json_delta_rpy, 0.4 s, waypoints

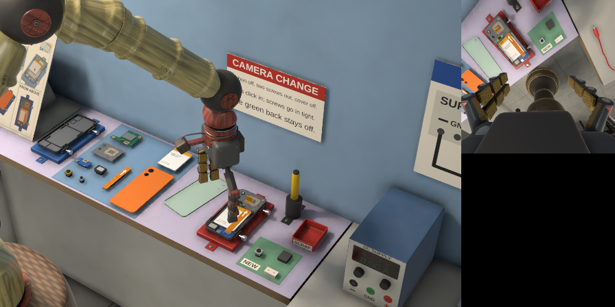R 494 -217 183, -2 0 -100, -50 -87 1, 129. Camera -438 -1000 1280, 61 49 -62, 63 -78 0

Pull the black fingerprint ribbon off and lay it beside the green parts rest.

{"arm": {"position": {"x": 92.6, "y": 38.5, "z": -10.6}, "rotation": {"roll": 0.5, "pitch": -0.4, "yaw": -36.1}, "grip": 0.57}}
